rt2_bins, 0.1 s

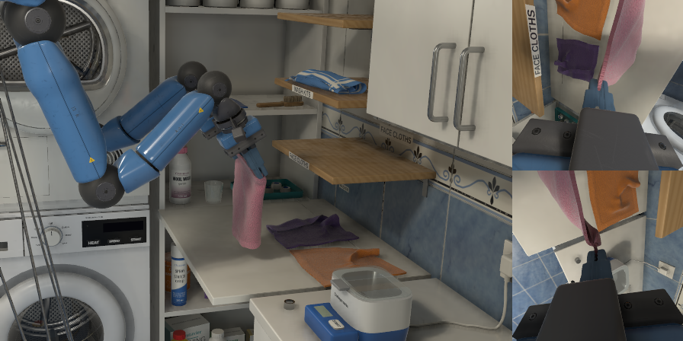R 558 -216 275, 50 -2 -87, 87 -4 50, 3. L 563 -26 275, 50 -3 -87, -86 3 -50, 3. Base. Camera -9 -1657 677, 35 90 -25, 94 -35 3

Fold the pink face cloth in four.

0 128 128 128 128 128 128 241 128 128 128 128 128 128 255 128 128 128
